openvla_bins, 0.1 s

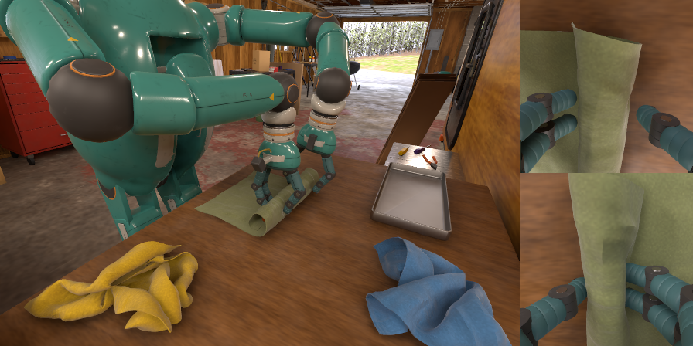R 40 69 601, 2 92 38, -85 -18 49, 23, tips 0 -21 145, 12 20 146, -12 19 146. L 110 21 689, -17 86 49, 83 39 -39, 49, tips 0 34 146, 12 -32 147, -12 -32 147. Base. Camera 1138, 3 -91 -41

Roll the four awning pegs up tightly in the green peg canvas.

128 128 128 128 128 128 17 128 128 128 128 128 128 128 128 128 130 127 127 135 123 139 84 128 128 128 128 128 128 128 128 128 128 128 128
